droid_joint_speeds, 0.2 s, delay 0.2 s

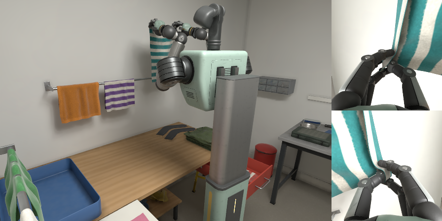R joints 65 24 -5 119 -59 -49 81, 638 -158 1699, 90 35 25, -23 -10 97, 0, tips 0 0 143, 23 -10 142, 0 13 150, -23 -12 139. L joints 65 -21 -33 115 84 -56 -67, 607 35 1696, 97 -4 26, 26 -1 -97, 0, tips 0 0 142, 23 8 143, 0 -12 150, -23 11 140. Torso joints 935. Base. Camera -687 726 1550, 81 -50 -30, -52 -85 1

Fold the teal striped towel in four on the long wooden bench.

[-0.15, -0.03, -0.11, 0.23, -0.19, -0.33, 0.30, 1.00, 0.000, 0.000, 0.000, 0.000, 0.000, 0.000, 0.000, 0.000, 0.000, 0.000, 0.000, 0.000, -0.37, 0.41, -0.08, 0.26, -0.52, -0.18, 0.61, 1.00, 0.000, 0.000, 0.000, 0.000, 0.000, 0.000, 0.000, 0.000, 0.000, 0.000, 0.000, 0.000, 0.005, 0.000, 0.000, 0.00]
